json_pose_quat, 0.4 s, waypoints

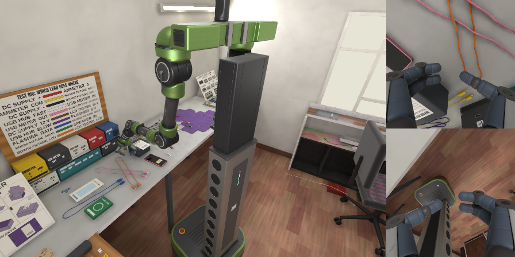R 276 -345 924, -3 -3 -100, -38 -92 4, 27, tips 0 -22 129, 12 22 131, -12 22 131. L 520 310 866, -1 -3 -100, 48 88 -3, 31, tips 0 24 129, 12 -24 130, -12 -24 130. Base. Camera -624 749 1757, 64 -58 -50, -67 -74 2
{"right": {"position": [0.276, -0.345, 0.924], "rotation": [0.018, 0.980, -0.196, -0.014], "gripper": 0.027, "thumb": [0.000, -0.022, 0.129], "index": [0.012, 0.022, 0.131], "middle": [-0.012, 0.022, 0.131]}, "left": {"position": [0.520, 0.310, 0.866], "rotation": [0.001, -0.246, -0.969, 0.018], "gripper": 0.031, "thumb": [0.000, 0.024, 0.129], "index": [0.012, -0.024, 0.130], "middle": [-0.012, -0.024, 0.130]}, "base": [0.000, 0.000, 0.000]}

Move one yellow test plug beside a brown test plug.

{"right": {"rotation": [0.020, 0.981, -0.192, -0.016], "index": [0.012, 0.022, 0.130], "middle": [-0.012, 0.023, 0.131]}, "left": {"position": [0.595, 0.296, 0.861], "rotation": [0.002, -0.521, -0.854, 0.021]}}
